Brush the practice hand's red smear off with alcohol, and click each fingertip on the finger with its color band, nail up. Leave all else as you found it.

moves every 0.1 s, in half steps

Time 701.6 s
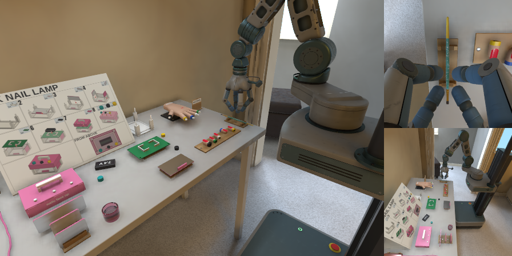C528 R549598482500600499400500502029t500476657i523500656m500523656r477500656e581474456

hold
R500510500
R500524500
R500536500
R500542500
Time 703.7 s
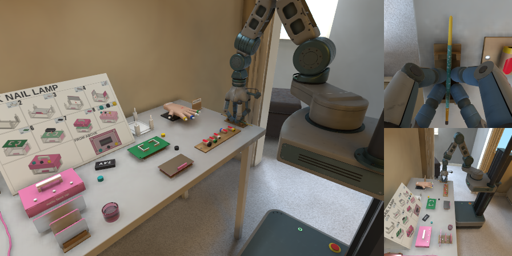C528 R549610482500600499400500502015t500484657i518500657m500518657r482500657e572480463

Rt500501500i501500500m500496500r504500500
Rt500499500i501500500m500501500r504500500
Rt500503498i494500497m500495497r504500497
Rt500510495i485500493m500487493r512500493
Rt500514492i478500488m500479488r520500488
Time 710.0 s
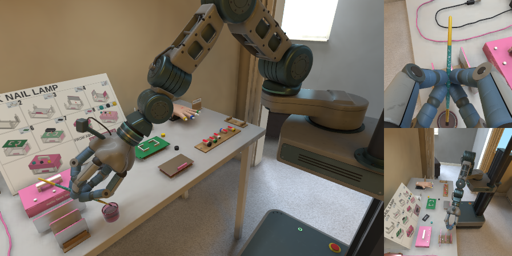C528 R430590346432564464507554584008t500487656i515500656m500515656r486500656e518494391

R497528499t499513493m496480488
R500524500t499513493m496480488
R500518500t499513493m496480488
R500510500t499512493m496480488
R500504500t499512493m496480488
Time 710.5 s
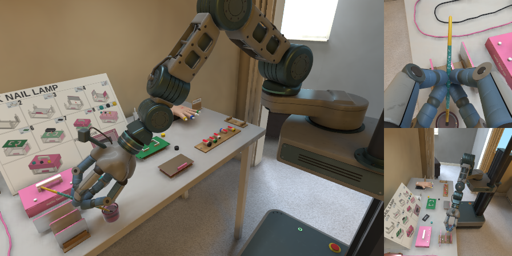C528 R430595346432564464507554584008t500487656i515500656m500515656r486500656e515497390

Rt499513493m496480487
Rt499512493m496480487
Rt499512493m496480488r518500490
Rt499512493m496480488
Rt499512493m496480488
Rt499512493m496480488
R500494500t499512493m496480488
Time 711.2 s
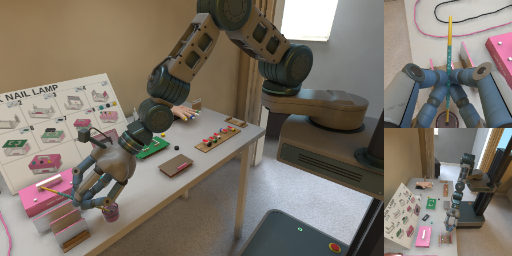C528 R430595346432564464507554584008t500487656i515500656m500514656r486500656e515497390

R500484500t499512493m496480488
R501472502t499512493m496480488
R503460501t499512494m496480488
R504448502t499512494m496480488
R505440504t499512494m496480488
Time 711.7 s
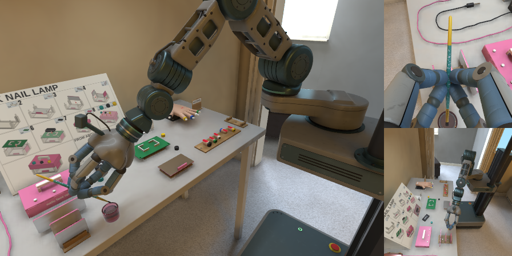C528 R430587346432564464507555584008t500487656i515500656m500514656r486500656e519492391

R508436509t499513493m496480488
R511436512t499513493m496480488
R514448531501504497500t499513493m496480488
R521466561502510496500t499513493m496480488
R525482589501516494500t499513493m496480488
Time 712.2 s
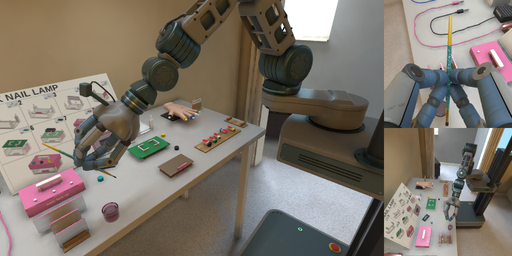C528 R435572356432566468512554584008t500487656i515500656m500514656r486500656e528483398

R530492606503518493500t499513493m496480488
R530496613503520493500t499513493m496480488
R531498615501520494500t499513493m496480488e536484555
R529498616501520494500t499513493m495480488
R530498618501522494500t499513493m495480488
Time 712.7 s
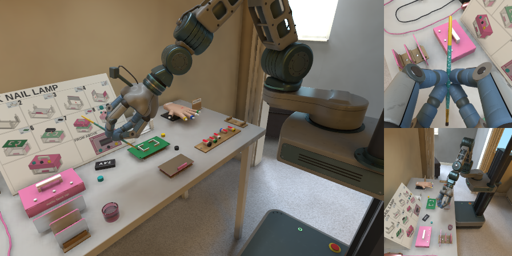C528 R442571386430569481530552580008t500487656i515500656m500514656r486500656e538477412

R530498613501522494500t499513493m495480488
R530498613502520496500t499513493m495480488
R530498618502520496500t499513493m495480488
R532498616502522499500t499513493m495480488
R531498615502522499500t499513493m495480488
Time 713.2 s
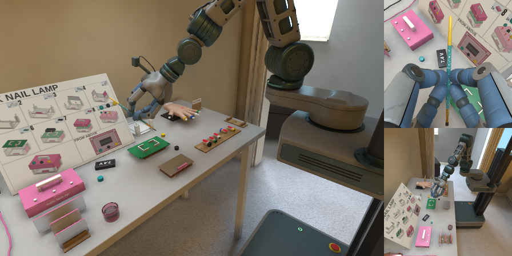C528 R451571417430571495546550573008t500487656i515500656m500514656r486500656e547474423

R531498615502522499500t499513493i481500489m495480488
R531498615502522499500t499513493m495480488
R531498615503522501500t499513493m495480488
R530498613501520502500t499513493m495480488
R529498616501520502500t499513493m495480488
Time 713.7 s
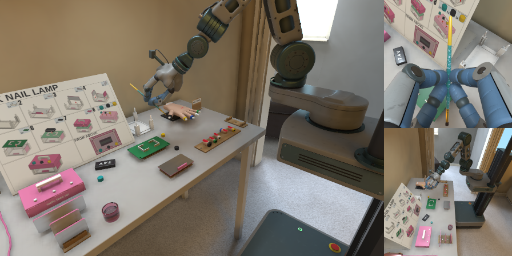C528 R458570445430571508558549565008t500487656i515500656m500514656r486500656e554473433

R531498615502522503500t499513493m495480488
R531496615502522503500t499513493m495480488
R531498615501520504500t499513493m495480488r519500489
R531498615502520506500t499513493m495480488
R530504610502520506500t499513493m495480488
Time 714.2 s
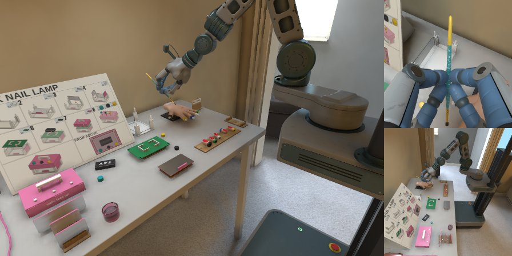C528 R467570479431568524568551552008t500487656i515500656m500514656r486500656e558473443

R528514600502518503500t499513493m495480488e507516546
R528526593502516503500t499513493m495480488e501520548
R529536584501512504500t499513493m495480488
R524540573502510506500t499513493m495480488
R521540566501510504500t499513493m495480488
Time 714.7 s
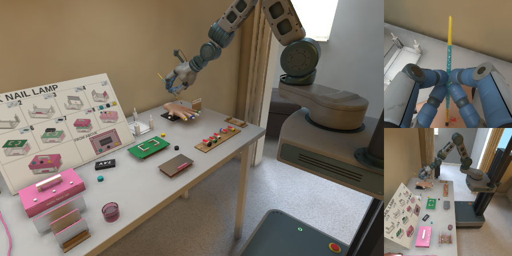C528 R473578502432565533572553544008t500487656i515500656m500514656r486500656e558479456

R515536550501508504500t499513493m495480488
R508530526501504502500t499513493m495480489
R498522504t499513493m495480489
R490512490t499513493m495480488
R483506483t499513493m495480488
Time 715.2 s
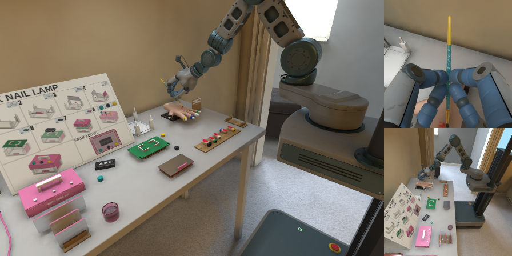C528 R474584506432564535573554543008t500487656i515500656m500515656r486500656e554483461

R481502479t499513493m495480488
R485500481t499513493m495480488
R492500488t499513493m494480488r518500490
R503500501t499513493m494480488
R512500511t499513493m494480488
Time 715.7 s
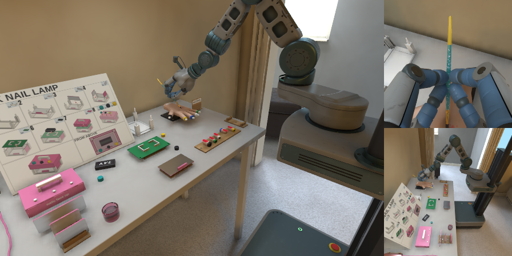C528 R472584503432564535573554543008t500487656i515500656m500514656r486500656e552483459

R520500515t499513493m494480488r517500491
R521502517t499513493m494480488r515500492
R511502509t499513493m494480488r516500491
R497502495t498513493m494480488r517500490
R487500485t498513492m494481488
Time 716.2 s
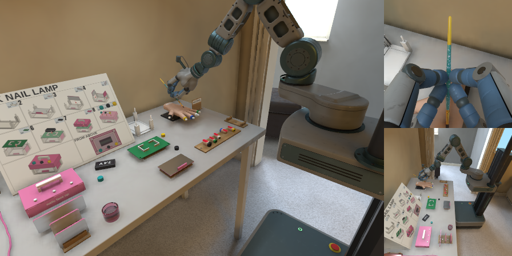C528 R474584505432564535573554542008t500487656i515500656m500514656r486500656e554483461

R482500478t498513492m494480488r519500489
R486500483t498513493m494480488r518500490
Rt498513493m494480488
R504500502t498513493m494480488r517500490
R514500510t498513492m494480488
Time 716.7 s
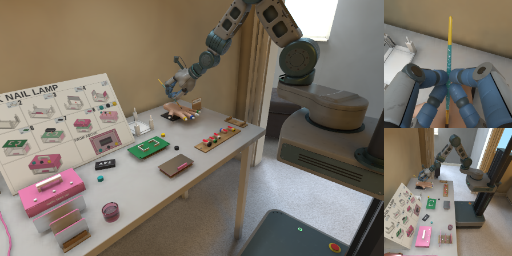C528 R473584502432564535573554543008t500487656i515500656m500514656r486500656e552483458

R520502515t498513493m494480488r515500492
R519502516t498513493m494480488
R510500508t498513493m494480488
R497500495t498513493m494481489r516500491
R487500485t498513493m494481489r517500491
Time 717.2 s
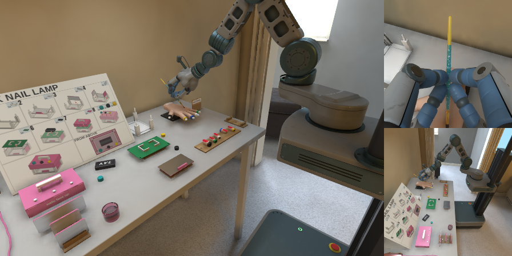C528 R475584504432564535573554542008t500487656i515500656m500515656r486500656e554483460

R481500479t498513493m494480489r519500489
R484500484t498513492m494480488
Rt498513492m494480488r518500490
R505500504t498513492m494480488r517500490
R515500511t498513493m494480488
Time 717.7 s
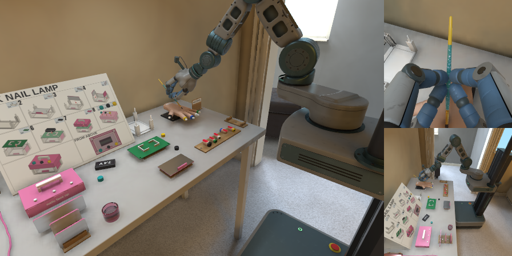C528 R473584502432564535573554543008t500488656i515500656m500514656r486500656e552482458

R521498517t498513493m494480488r515500492
R523496518t498513493m494480488
R517484515t498513493m494480488
R508466509t498513493m494480488r518500490
R505456507t498513493m494480488r519500489
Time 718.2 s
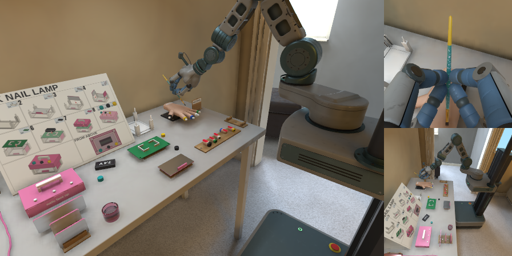C528 R477579505432564535573554543008t500487656i515500656m500515656r486500656e558480459

R502458506t498513493i482500489m494480488
R501470504t498513493m494480488r518500490
Rt498513493m493480488
Rt498513493m493480488
R500500500t498513493i482500490m493480488
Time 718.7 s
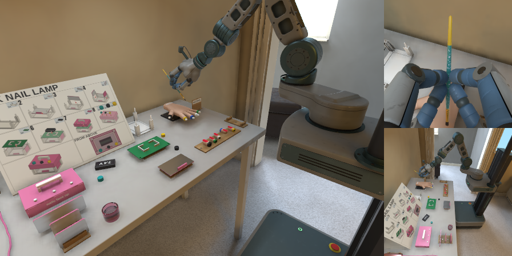C528 R478574506432564535573554542008t500487656i515500656m500515656r486500656e561478457

Rt498513493m493480488
R509500496505494494500t498513493m493480488
R524500493515482483500t498513493m493480488
R546498485526464470500t498513493m493480488
R566500479537446455500t498513493m493480488
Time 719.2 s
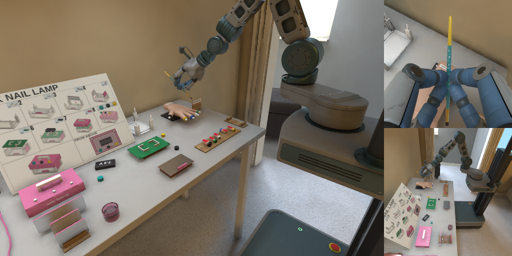C528 R485574504436570532570535562008t500487656i515500656m500515656r486500656e565476456

R581502473543432446500t498513493m493480488
R587502471542422442500t498513493m493480488
R590502469539416441500t498513493m493480488
R590504472536410443500t498513493m493480488
R590514469531406447500t498513493m493480488
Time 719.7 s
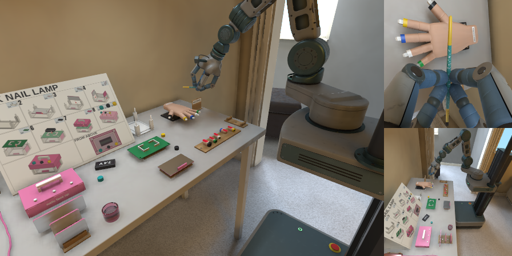C528 R506575497455586523519484597008t500487656i515500656m500515656r486500656e580471451

R590524469526404450500t498513493m493480488
R590534469520402452500t498513493m493480488
R590544469516400453500t498513493m493480488
R592550471511398456500t498513493m493480488e511508516
R590552469506396459500t498513493m493480488
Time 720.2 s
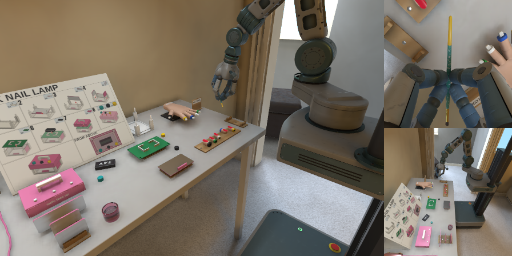C528 R533586488482598509422480560008t500487656i515500656m500515656r486500656e586471452

R585554472499402464500t498513493m493480488
R572556474497414471500t498513493m493481488
R555558481495434479500t498513493m493481488
R537560487495458486500t498513493m493480488
R517556493497480492500t498513493m493480489
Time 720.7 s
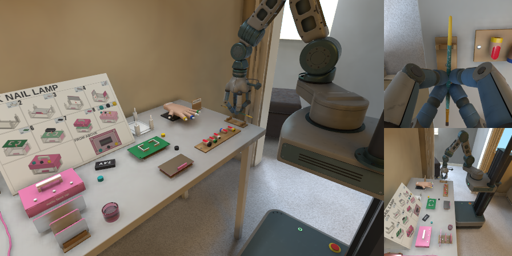C528 R549602482500600500400500504008t500487656i515500656m500515656r486500656e582475458

R503550498t498513493m493481489
R501538502500498500500t498513493m493480489
R500526500t498513493m493480488r518500489
R500516500t498513493m493480488
R500510500t498513493m493480488
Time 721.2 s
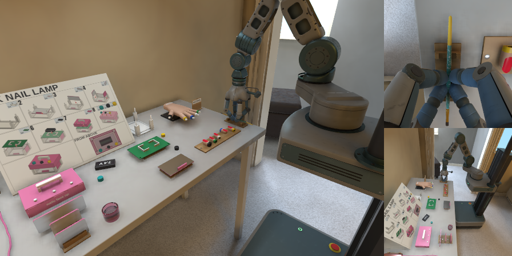C528 R549610482500600500400500502008t500487656i515500656m500515656r486500656e575480462

R500506500t498513493m493480488r517500490
Rt498513493m493480488
Rt498513493m493480488
Rt498513493m493480488r518500490
Rt498513493m493480488
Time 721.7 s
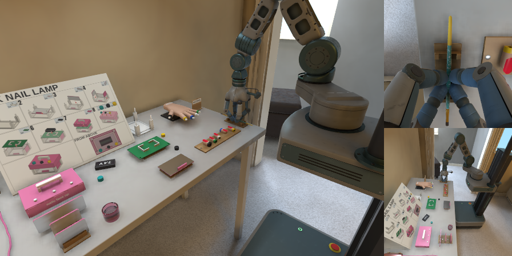C528 R549610482500600500400500502008t500487656i515500656m500515656r486500656e575480463

Rt499507497i491500496m497490495r509500496
Rt500501500i501500500m500499500r500500499
Rt500498500i502500500m500502500r498500500
Rt500496500i504500500m500504500r496500500
Rt500489500i509500500m500509500r491500500
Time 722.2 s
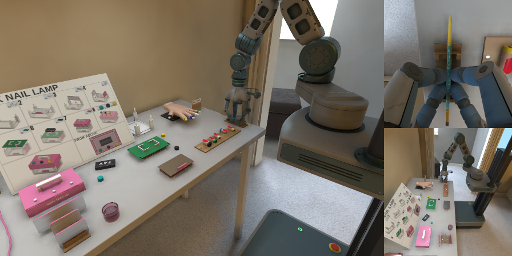C528 R549610482500600500400500502016t500484656i519500657m500518657r483500657e575480463

Rt500487500i511500500m500511500r489500500
Rt500491501i507500501m500507501
Rt500497501i502500501r496500501
hold
hold
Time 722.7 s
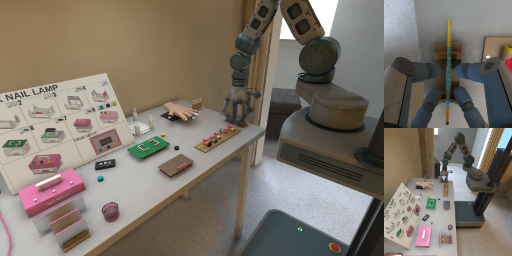C528 R549610482500600500400500502034t500473658i527500658m500527658r473500657e575480463

hold
hold
R500492500
R500476500
R500454500
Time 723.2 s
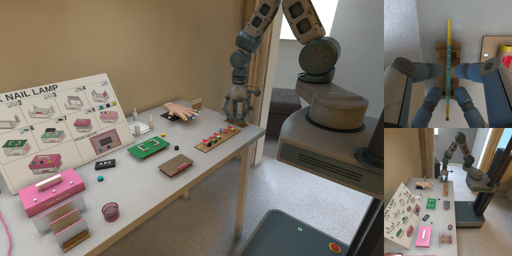C528 R549607482500600500400500502034t500474658i526500658m500527658r473500658e576479462

R500436500
R500434500
R500444500
R500462500
R500482500
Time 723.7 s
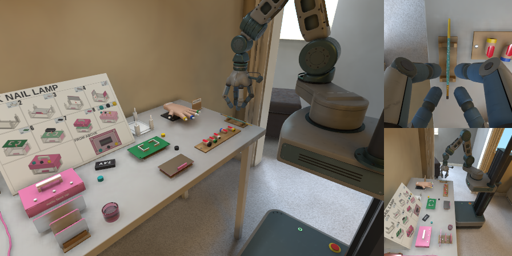C528 R549593482500600500400500502034t500474658i526500658m500527658r473500658e586473454

hold
hold
hold
hold
Rt500497501i505500502m500503501r495500502
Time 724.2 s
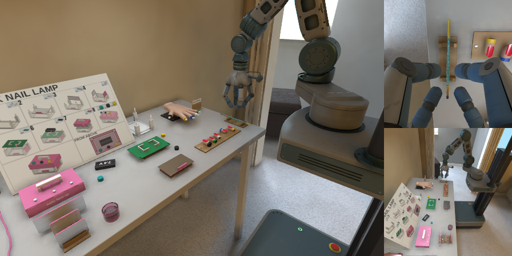C528 R549593482500600500400500502034t500473658i526500658m500527658r473500658e586473454

Rt500481505i522500505m500519505r480500505
Rt500457506i566500499m500543506r434500500
Rt500445500i576500490m500557500r424500490
Rt500453495i572500476m500549495r435500482
Ri543500478r464500483
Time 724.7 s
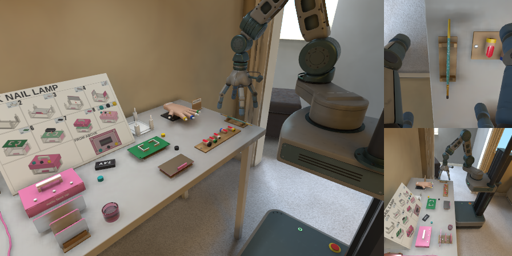C528 R549593482500600500400500502154t500412660i609500649m500585660r395500652e586473454

Rt500490496i520500487r482500489
Ri509500493r488500492
Rr491500493
R498500497500506500500t500511500m500489499r493500494
R494500492500514500500t500512500
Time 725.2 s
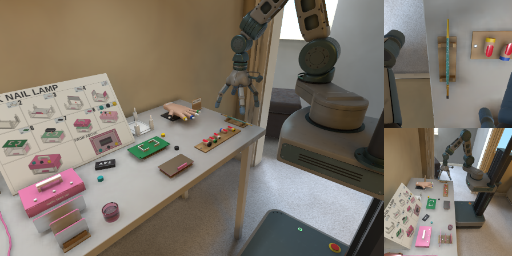C528 R549593482500600500400500505155t500413658i623500639m500587658r377500640e586473454

R487500485500526500500t500512500i501500499m500490499
R482500478499538498500t500511500m500489500
R479502470499546498500t500512500m500488500
R478502469499552498500t500511500m500488500
R476500468499554498500t500511500m500489500
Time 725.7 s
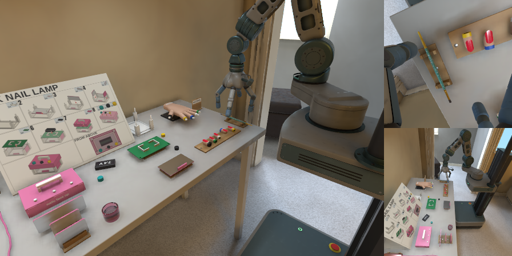C528 R544593475501600499410501543120t500432658i624500638m500570658r376500639e582472452

R474500467499556498500t500511500m500489500
R474502467500556500500t500511500m500488500e486502490
R474502467500556500500t500512500m500489500
R477500467499556498500t500512500m500488500
R474500467499554498500t500512500m500488500
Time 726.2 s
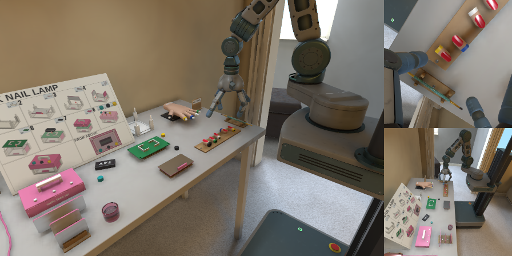C528 R537593466502600498443502582085t500450658i624500638m500554658r376500638e577472449

R474502467499554498500t500512500m500488500
R476502465499556498500t500513500m500488500
R476500465499556498500t500513500m500487500
R474500467499556498500t500513500m500487500
R474500467499556498500t500513500m500487500
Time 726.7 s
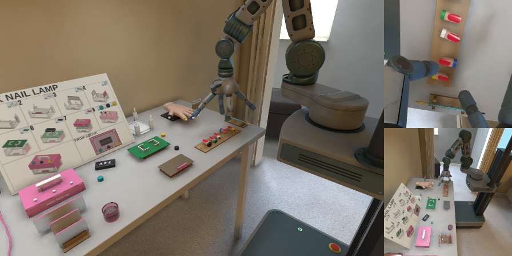C528 R531594457502600497491503599046t500470658i624500638m500535658r376500638e571471445

R474502467501556497500t500513500m500487500
R476502465501554497500m500487500
R477502467501554497500t500506499m500487499
R476500468501556497500t500504498i499500501m500495498
R474500467501556497500t500510496i496500503m500490495r502500502
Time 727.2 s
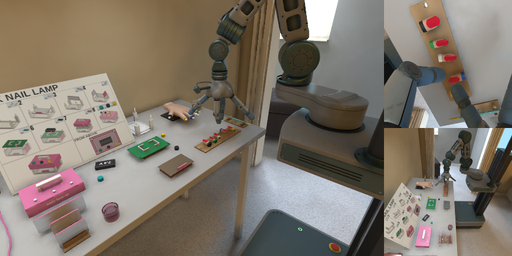C528 R524594448503600496541502591017t500483657i623500638m500519657r376500639e565471441

R474500467501556497500t500502499i500500501m500496498r500500499
R476502468501556497500t500505498i497500503m500489496r502500502
R477506470501550497500t500507496i495500505m500485493r505500504
R481514472501542497500t500510494i493500506m500484491r507500506
R486526480499532498500t500496502i503500497m500506503r498500498
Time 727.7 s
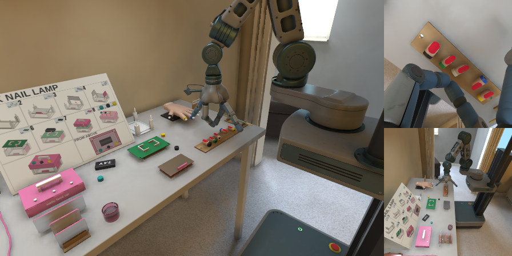C528 R519596441504600495574500567000t500491653i618500643m500506651r381500643e557472436

R492536488500522500500t500495503i502500498m500507504r501500501
R497538495500512500500t500493504i505500495m500508505r495500496
R499534498t500501499i499500500m500497499r501500500
R499522498t500508495i494500505m500487493r502500502
R500510500t500498502i503500498m500504503r497500497
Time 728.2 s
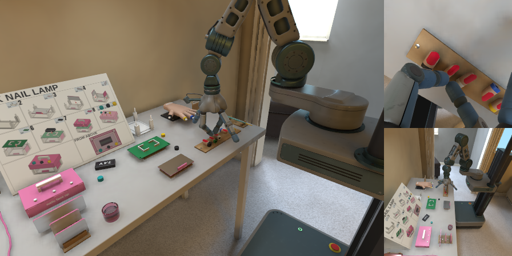C528 R517604439504600494581500558000t500490653i618500643m500506652r380500642e548475437

Ri504500497
Ri505500495m500510505
hold
Rt500499500
hold
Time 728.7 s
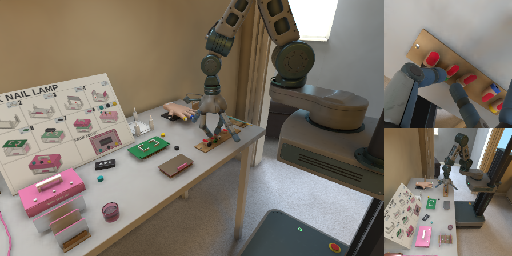C528 R517604439504600494581500559014t500484658i623500638m500517657r376500638e548476437

Ri500500501
hold
Ri501500500
hold
hold
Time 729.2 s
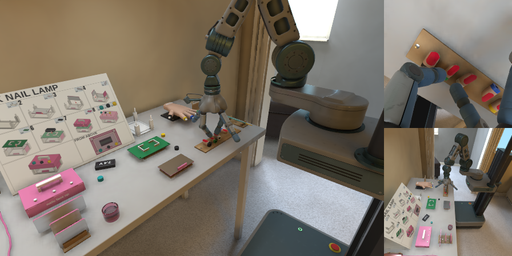C528 R517604439504600494581500559015t500483658i624500638m500517657r376500638e548476437

R500506500500498500500
R501514502498498501500
R501520502498498501500
R499522503498498501500
R500522500
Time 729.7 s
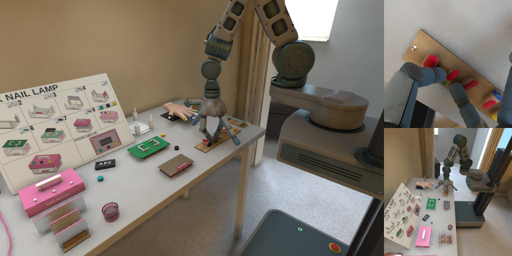C528 R517609439504600493580501560015t500483658i625500638m500517657r376500638e545478438

R500520500
R500516500
R501512502501500502500
hold
R501506502
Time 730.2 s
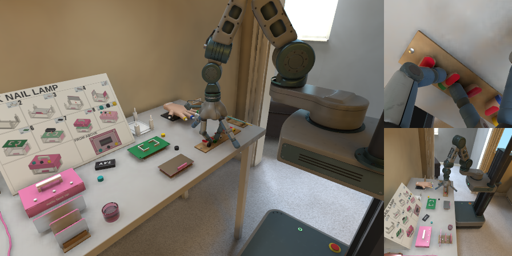C528 R517611439503600494580502560014t500483657i625500638m500516657r376500638e542479439

hold
hold
Rt500509496i498500502m500488494r501500501
Rt500518490i495500504m500475485r504500504
Rt500524484i493500506m500466475r507500506
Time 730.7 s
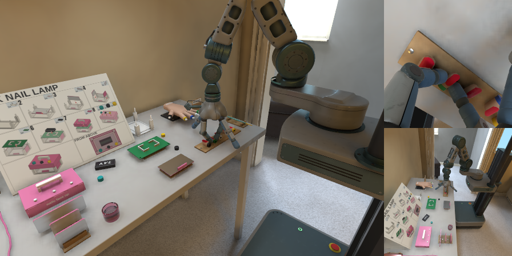C528 R517612439503600494580502560009t500486656i621500640m500514656r378500640e542479439

R500504500t500522486i493500506m500467476r507500506
Ri493500505r507500505
Ri493500505m500468477r507500505
Ri493500505r507500505
Ri493500505r507500505
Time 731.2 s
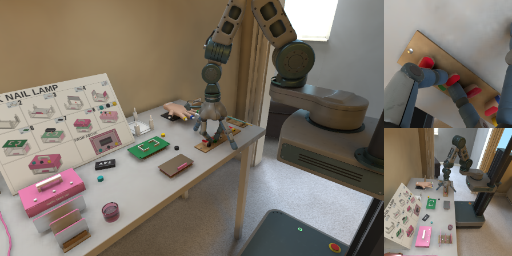C528 R517612439503600494580501560008t500486656i611500648m500513655r389500648e542480439

Ri493500505r507500505
Rt500520489i509500493r492500494
Ri509500493r492500494
hold
Ri509500492r493500494
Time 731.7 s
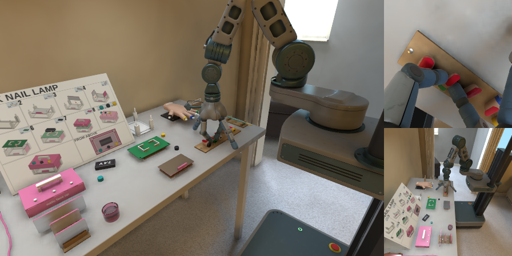C528 R517612439503600494580501560008t500487656i617500644m500513655r384500645e542480439

Ri510500491r492500493
Rr491500492
Rr493500494
hold
hold
hold
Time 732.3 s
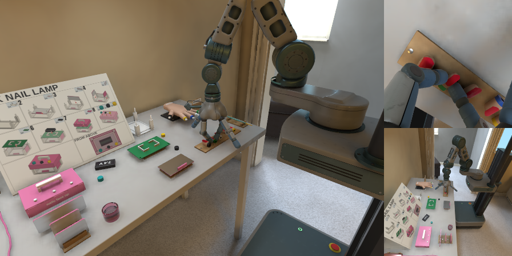C528 R517612439503600494580501560008t500487656i625500637m500513655r374500636e542480439

R500492500
R500478500
R500460500
R500448500500496500500e553476495
R497446507500480500500
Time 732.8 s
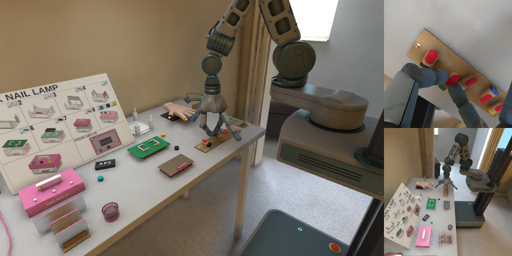C528 R517603439503600494578502562008t500486656i625500637m500513655r374500636e549475438

R496454515499462503500
R493470525499438506500
R491484533499418506500
R492492537502402506500
R492496537503394508500
